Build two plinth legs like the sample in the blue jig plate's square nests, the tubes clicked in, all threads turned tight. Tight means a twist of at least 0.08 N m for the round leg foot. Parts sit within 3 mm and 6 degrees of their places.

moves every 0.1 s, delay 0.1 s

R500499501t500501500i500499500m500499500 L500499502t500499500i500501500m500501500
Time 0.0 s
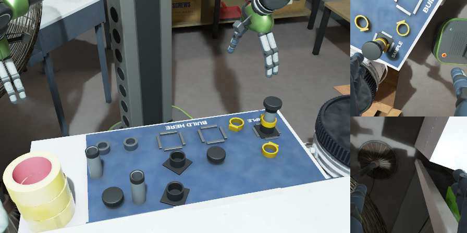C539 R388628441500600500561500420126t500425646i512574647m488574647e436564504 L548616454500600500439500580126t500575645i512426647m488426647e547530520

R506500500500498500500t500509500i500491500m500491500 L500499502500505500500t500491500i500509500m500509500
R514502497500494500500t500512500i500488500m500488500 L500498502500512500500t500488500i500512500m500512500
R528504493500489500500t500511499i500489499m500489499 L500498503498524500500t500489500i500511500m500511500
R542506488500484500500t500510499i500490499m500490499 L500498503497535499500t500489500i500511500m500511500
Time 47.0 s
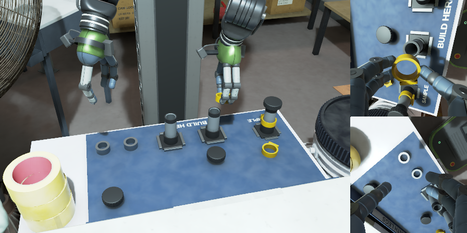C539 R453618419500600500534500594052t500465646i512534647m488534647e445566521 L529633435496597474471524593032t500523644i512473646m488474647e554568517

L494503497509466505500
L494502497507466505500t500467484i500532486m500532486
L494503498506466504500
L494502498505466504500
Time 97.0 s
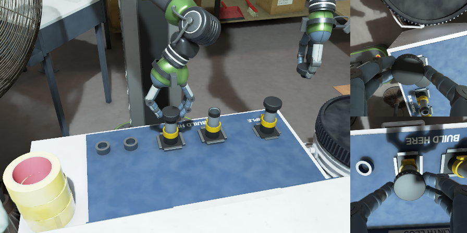C539 R495638425501600499600499505040t500472645i512528647m488528647e462552488 L585618446500600500489500401040t500529645i512473646m488472646e545566540

R499501502501569500500 Lt500490498i500508498m500510497
R499500502501569499500
R499500502501569499500
R499501502501569499500
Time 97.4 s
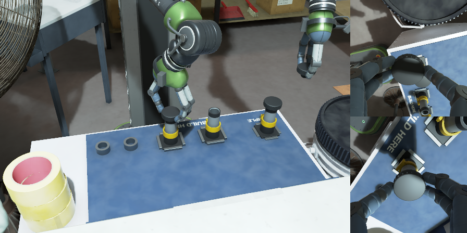C539 R495638425500600498573499432040t500472645i512528646m488528647e463546478 L585618446500600500489500401040t500529645i512473646m488472646e544566540

R499500501501569499500
R499501501501569498500
R499501501501569498500
R499501501501569498500
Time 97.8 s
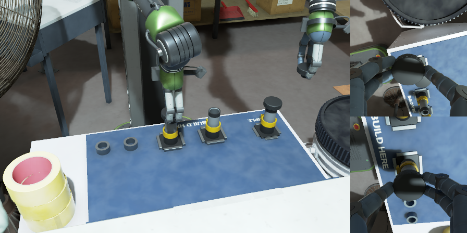C539 R495639425499600499502499400040t500472645i512528646m488528647e456549479 L585618446500600500489500401040t500529645i512473646m488472646e544566540

R500500501500569498500
R500500501500569498500
R500501501500569498500
R500501501500569498500
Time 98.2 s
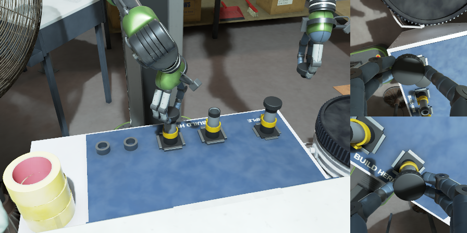C539 R495639425499600500429499429040t500471645i512528647m488528647e448557489 L585618446500600500489500401040t500529645i512473646m488472646e544566540

R499501501499569499500
R499500501499569499500
R499500501499568499500
R500501501499567499500
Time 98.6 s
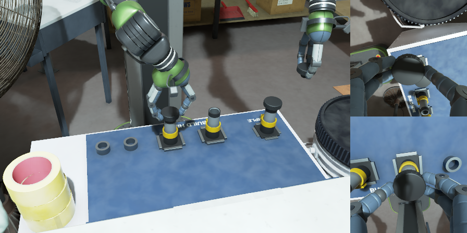C539 R495639425499600501400499502040t500471645i512528647m488528647e442563503 L585618446500600500489500401040t500529645i512473646m488472646e545566540

R500501500499563499500
R500500500498553499500
R500500500498541499500
R500500501498525499500
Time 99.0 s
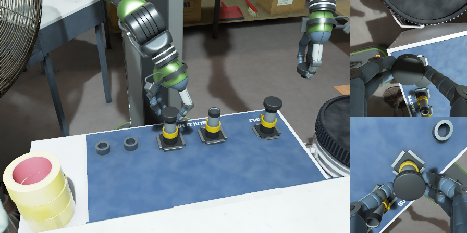C539 R495639425500600501425499566040t500472645i512528646m488528647e440565510 L585618446500600500489500401040t500529645i512473646m488472646e545566540

hold
hold
hold
hold
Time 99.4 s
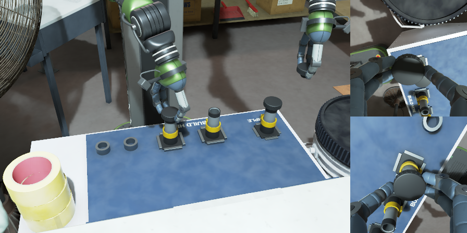C539 R495639425500600500436500577040t500471645i512528647m488528647e440565511 L585618446500600500489500401040t500529645i512473646m488472646e545566540

Rt500507499i500493499m500493499
Rt500502500i500498500m500498500
R499499501500500500500t500499500i500501500m500501500
Rt500498500i500502500m500502500
Rt500497500i500503500m500503500
Rt500496500i500505500m500505500
Rt500494500i500506500m500506500
hold
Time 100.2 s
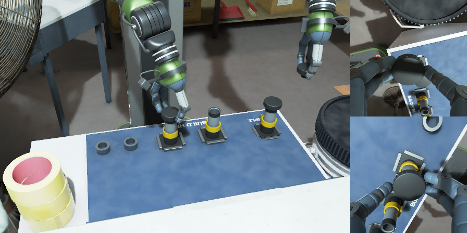C539 R495639425500600500436500577051t500466645i512534647m488534647e440565511 L585618446500600500489500401040t500529645i512473646m488472646e545566540

hold
Ri500501500
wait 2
R500499500500498500500
R500499500500488500500
R500499501500476500500
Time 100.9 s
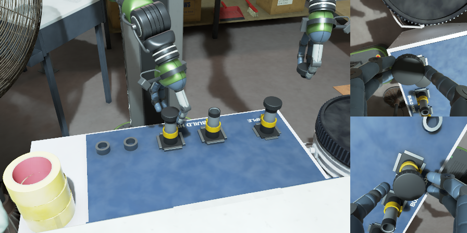C539 R495639425500600500435500576056t500463645i512536647m488536647e440565511 L585618446500600500489500401040t500529645i512473646m488472646e545566540

R499499501500460500500
R499499501500448500500
R499499500500440499500
R500499501500438499500
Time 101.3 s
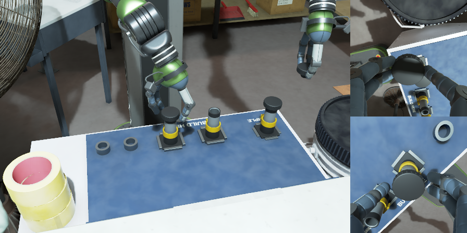C539 R495639425499600500408499538056t500463645i512536647m488536647e441564506 L585618446500600500489500401040t500529645i512473646m488472646e545566540

R501498500500445499500
R501498500500457499500
R500498501500474499500
hold
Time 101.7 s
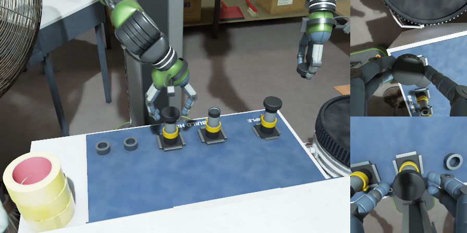C539 R495639425500600500402500479056t500463645i512536647m488536647e444561498 L585618446500600500489500401040t500529645i512473646m488472646e544566540

R499499502500496500500
Rt500504500i500496500m500496500
R499500500t500505500i500495500m500495500
R499501500i500495500m500495500
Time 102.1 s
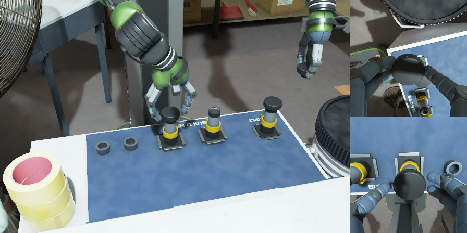C539 R495638426500600500404500472053t500465645i512534647m488534647e444561497 L585618446500600500489500401040t500529645i512473646m488472646e544566540

Rt500505500i500495500m500495500
Rt500505500i500495500m500495500
Ri500495500m500495500
Rt500499500i500498500m500499500
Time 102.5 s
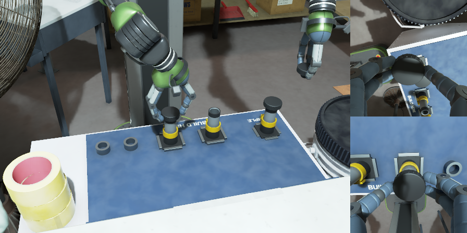C539 R495639425500600500404500472042t500470645i512529647m488529647e444561497 L585618446500600500489500401040t500529645i512473646m488472646e544566540

Rt500504499i500497499m500497499
Rt500508498i500494498m500494498 Li500507499m500509498
Rt500512497i500492498m500491498
Rm500492498
Ri500492498m500492498
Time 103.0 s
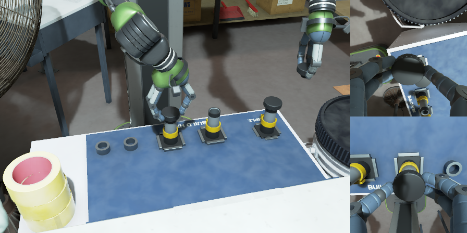C539 R495639425500600500404500472040t500471645i512528646m488528646e444561497 L585618446500600500489500401040t500529645i512473646m488472646e544566540

R499500501500502500500
R499500501500509500500m500491498
R499500501500520500500
R499500501500535500500
R499500501500547500500
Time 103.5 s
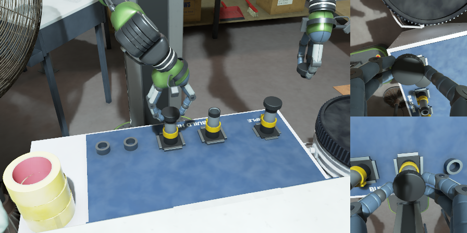C539 R495639425500600500401500486040t500471645i512527646m488528646e443562500 L585618446500600500489500401040t500529645i512473646m488472646e544566540

R499500501500554500500
R500500501499555500500
R500500501499548499500
R500500501499537499500
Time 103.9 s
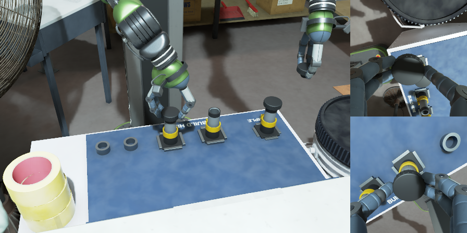C539 R495639425500600501411499545040t500471645i512527646m488528646e440564509 L585618446500600500489500401040t500529645i512473646m488472646e545566540

R500499500499523499500
hold
hold
hold
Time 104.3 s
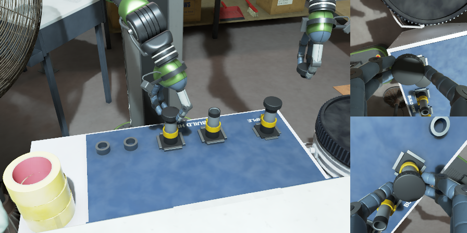C539 R495639425501600500425501566040t500471645i512527646m488529646e440565511 L585618446500600500489500401040t500529645i512473646m488472646e545566540

hold
Rt500508498i500495499m500493498 L491501499
R499499501t500503500i500498500m500498500 L480504496500501500500
R499499501500501500500t500499500i500501500m500501500 L464508492500502500500
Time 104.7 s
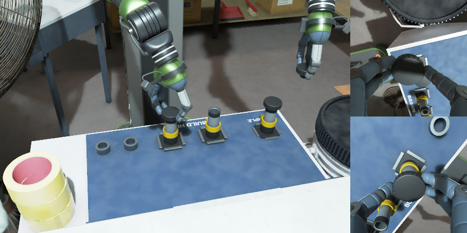C539 R495639425500600500425501566040t500471645i512527646m488529646e440565511 L582618446500600500489500401040t500529645i512473646m488472646e544566540

R499498501t500498500i500502500m500502500 L452511489500503500500
R499490501t500497500i500503500m500503500 L443513487500504500500
R497481502t500500499i500500499m500499500 L438514486500504500500
R487473505500502500500t500498500i500503500m500503500 L437514486500504500500
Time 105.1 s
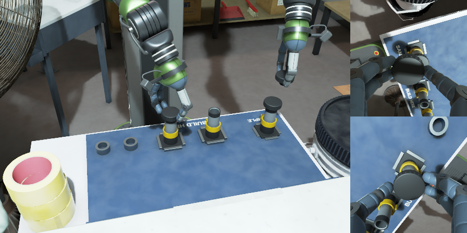C539 R495636425500600500426501567045t500468645i512529646m488531647e439565511 L565623441500600500485500401040t500529645i512473646m488472646e541566541

R474471509500504500500t500498500i500504500 L437515486499504500500
R459475514500506500500t500497501 L437515486499505501500
R448480517500508500500 L437514485499504501500
R441485519501509500500 L438513486500504501500
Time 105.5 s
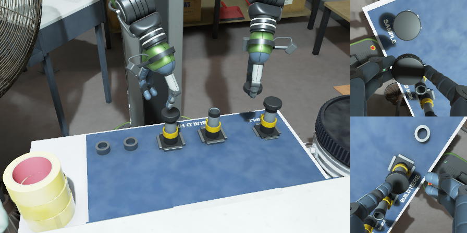C539 R484628429501600499430501571050t500466645i512533646m488534647e434566520 L544628436500600500480500402040t500529645i512473646m488472646e539566540

R439487520501509501500t500499500 L442513487500504500500
R440488520500509501500 L453511490
R440488520500509501500 L466508492
R440487520500509500500 L481504496500501501500
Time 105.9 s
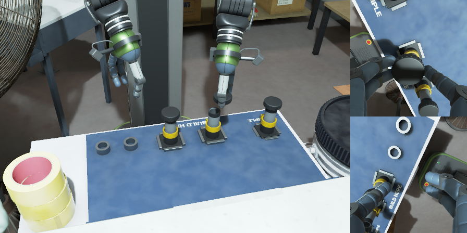C539 R463624435501600500438501578051t500465645i512533646m488534647e429567533 L527632432501600500477501403040t500529645i512473646m488472646e536565535

R440487520500509501500
R443487519500508501500
R447489518500508501500
R458491514500507500500
